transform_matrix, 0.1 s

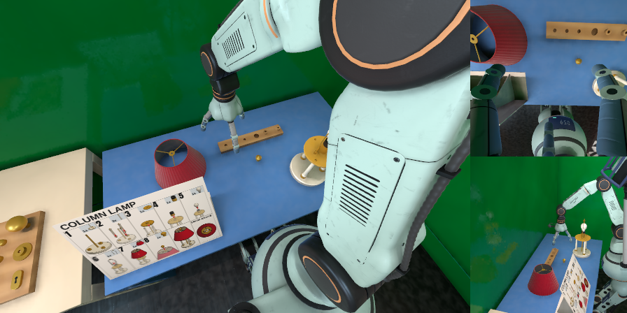R 404 95 294, -2 0 -100, -45 -90 1, 142, tips 0 -82 147, 71 41 147, -71 41 147. Base. Head -18 61. Camera 35 189 793, 46 -15 -87, -31 -95 0
matrix: 0.895 -0.445 -0.023 0.404 -0.446 -0.895 -0.005 0.095 -0.018 0.014 -1.000 0.294; gripper: 0.142; thumb: 0.000 -0.082 0.147; index: 0.071 0.041 0.147; middle: -0.071 0.041 0.147
base: 0.000 0.000 0.000
head: -0.319 1.059

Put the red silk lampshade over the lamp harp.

matrix: 0.893 -0.450 -0.010 0.423 -0.450 -0.893 0.005 0.151 -0.011 0.000 -1.000 0.269; thumb: 0.000 -0.082 0.146
head: -0.316 1.059
